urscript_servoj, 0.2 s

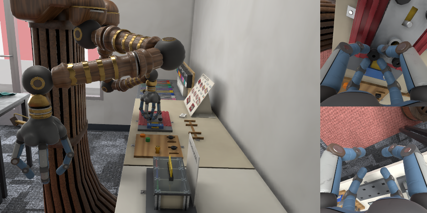R joints 37 87 103 122 100 81 0, 48 -721 198, 0 0 -100, 94 34 0, 60, tips 0 -40 179, 40 0 179, 0 40 179, -40 0 179. L joints 104 34 -127 139 -151 114 109, 367 226 59, 0 0 -100, 38 92 0, 33, tips 0 26 179, 26 0 179, 0 -26 179, -26 0 179. Torso joints 463. Base. Camera 349 -1459 644, 5 96 -29, 100 -3 5
servoj([0.6450, 1.5119, 1.7977, 2.1251, 1.7434, 1.4135, 0.0002]) # right
rq_move(177) # right
set_thumb([0.000, -0.040, 0.179]) # right
set_index([0.040, 0.000, 0.179]) # right
set_middle([0.000, 0.040, 0.179]) # right
set_ring([-0.040, 0.000, 0.179]) # right
servoj([1.8113, 0.5925, -2.2139, 2.4292, -2.6272, 1.9894, 1.9015]) # left
rq_move(212) # left
set_thumb([0.000, 0.026, 0.179]) # left
set_index([0.026, 0.000, 0.179]) # left
set_middle([0.000, -0.026, 0.179]) # left
set_ring([-0.026, 0.000, 0.179]) # left
set_torso([0.463])
set_base([0.000, 0.000, 0.0000])

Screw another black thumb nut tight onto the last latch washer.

servoj([0.6453, 1.5113, 1.7986, 2.1246, 1.7444, 1.4130, 0.0002]) # right
set_thumb([0.000, -0.039, 0.179]) # right
servoj([1.7480, 0.6454, -2.1967, 2.4297, -2.5896, 1.9515, 1.9000]) # left
rq_move(238) # left
set_thumb([0.000, 0.021, 0.179]) # left
set_index([0.021, 0.000, 0.179]) # left
set_middle([0.000, -0.020, 0.179]) # left
set_ring([-0.020, 0.000, 0.179]) # left
set_base([0.000, 0.000, 0.0002])
